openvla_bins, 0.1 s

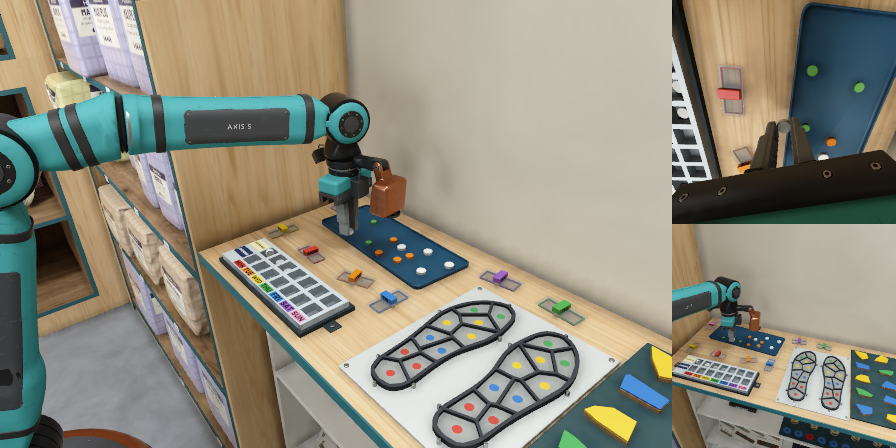R 26 5 1011, 7 88 46, 63 -40 66, 17. Camera 523, -7 -89 -46

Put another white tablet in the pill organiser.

116 135 116 128 128 128 0
